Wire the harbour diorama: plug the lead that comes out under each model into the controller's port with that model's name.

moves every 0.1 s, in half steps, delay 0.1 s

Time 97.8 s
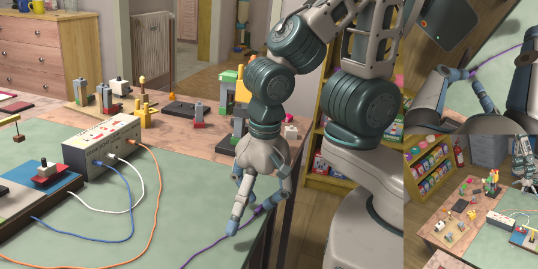C525 R534609405505600508415500553013t500483656i621500641m500515655r379500640e578492418

R500518500t500497502i505500496m500505503r496500497
Rm500506503r495500496
Rr494500495
Rt500497502m500504502
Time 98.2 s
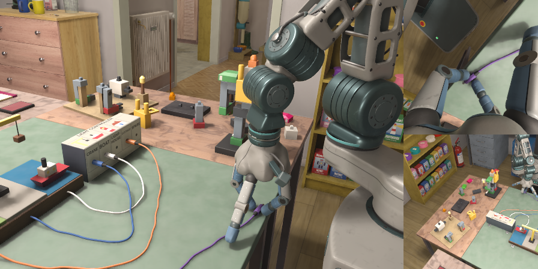C525 R534612405504600507415500553014t500483656i622500640m500516656r378500640e575493417

Rt500502501m500498501
Rt500503501m500497501
Rt500503501m500496501
Rt500498500m500495500
Rm500495500
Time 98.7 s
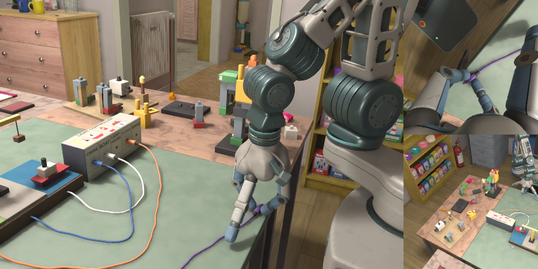C525 R534612405504600507415500553010t500485657i624500638m500514657r376500638e576493417

Rm500495500
Rm500495500
Rt500501500m500499499
Rt500505498i499500501m500495497r503500503
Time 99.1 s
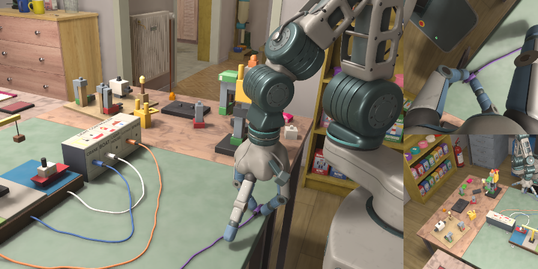C525 R533612405504600507416499554008t500482657i624500638m500510658r376500638e576493417

Rt500506497i495500505m500494496r507500506
Rt500505498i493500506
Ri493500506r507500505
Ri493500505r507500505
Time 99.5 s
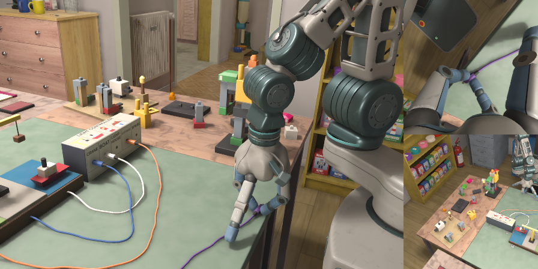C525 R534612405504600507415499553006t500484656i620500642m500509657r381500642e575493417

Ri494500505r507500505
Ri495500504m500493497r507500505
Ri494500504r507500505
R500500500i498500501r507500504
